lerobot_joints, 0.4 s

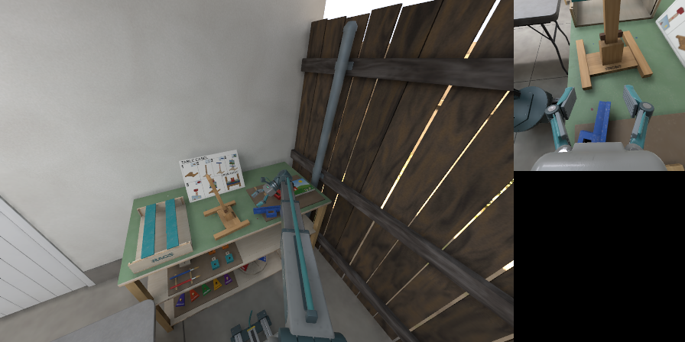R joints 29 84 156 156 51 -107 -109, 734 -192 132, 6 82 -57, 100 -9 -1, 78. Torso joints 626. Base. Camera 35 132 856, 75 -36 -55, -43 -90 0
{"j1.pos": 29.4, "j2.pos": 84.5, "j3.pos": 156.5, "j4.pos": 156.4, "j5.pos": 51.0, "j6.pos": -106.9, "j7.pos": -108.6, "grip.pos": 81, "t1.pos": 626.3, "forward.pos": 0.0, "left.pos": 0.0, "turn_left.pos": 0.0}

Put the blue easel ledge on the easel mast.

{"j1.pos": 36.6, "j2.pos": 83.7, "j3.pos": 148.3, "j4.pos": 148.3, "j5.pos": 43.1, "j6.pos": -100.6, "j7.pos": -109.5, "grip.pos": 90, "t1.pos": 626.3, "forward.pos": 0.0, "left.pos": 0.0, "turn_left.pos": 0.0}
